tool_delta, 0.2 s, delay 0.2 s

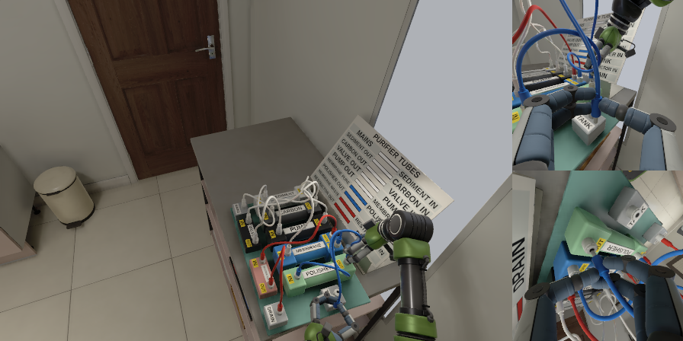R 281 790 458, -57 82 0, -52 -37 -77, 0, tips 0 -6 126, 12 15 132, -12 -2 125. L 224 779 312, 51 1 86, 86 4 -51, 4, tips 0 10 125, 12 -10 130, -12 -12 131. Base. Camera 1757, 1 70 72, 100 -1 0

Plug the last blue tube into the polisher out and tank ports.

R500500501500500500500t500519483i500474484m500492494 L499500501500500500496t500482486i500519488m500519488 B500500500
